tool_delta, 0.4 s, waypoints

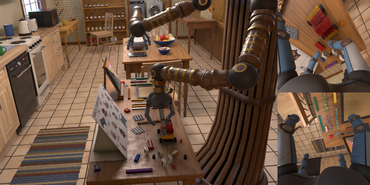R -18 523 2236, 0 100 0, -83 0 -56, 195, tips 0 -110 179, 109 0 179, 0 109 179, -109 0 179. L 82 705 1241, 1 100 0, 100 -1 9, 42, tips 0 31 179, 144 0 159, 0 -31 179, -146 0 157. Base. Camera 1598, -2 39 92, 100 4 0

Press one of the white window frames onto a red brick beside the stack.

R500500500t500500500i500500500m500500500r500500500 L434439506501501487484t500493497i501500499m500512495r502500502 B500500500
